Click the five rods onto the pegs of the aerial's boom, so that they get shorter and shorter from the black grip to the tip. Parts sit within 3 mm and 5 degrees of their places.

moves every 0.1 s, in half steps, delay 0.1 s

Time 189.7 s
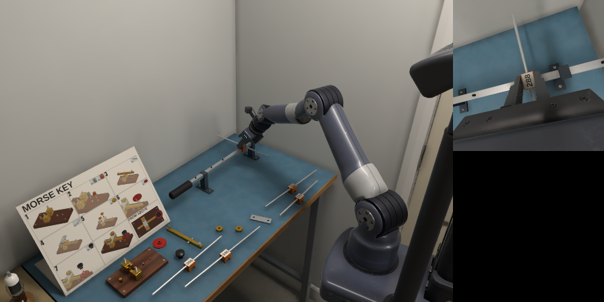C532 R511728617456582537565500576023e572637532

hold
R500492497
hold
hold
R503492498500500500513
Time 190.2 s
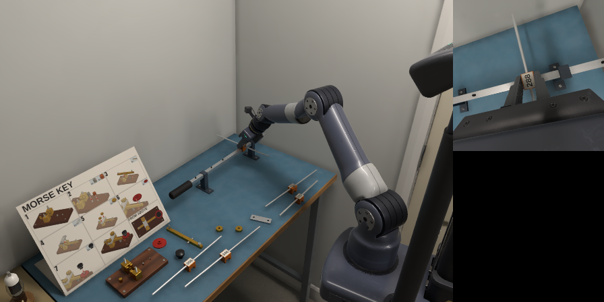C532 R511728617457582536565500576023e572637532

hold
R502496496
hold
hold
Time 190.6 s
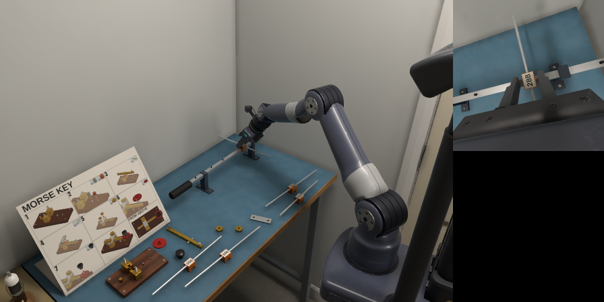C532 R511727617457582537565500576036e572636531

hold
R502478499
R505458496500504500513
R515444483500514500500
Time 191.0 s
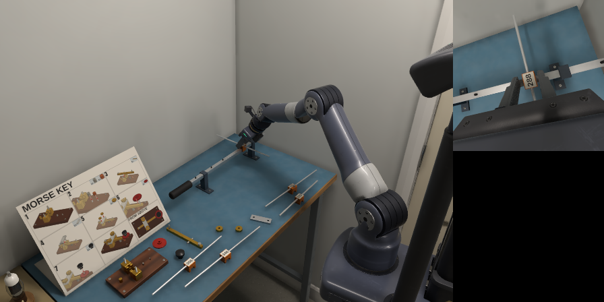C532 R511726617457583536565500576036e573636531

R527446469500526500500
R536452458500536500500
R542464450500544500500
R546476448500546500500
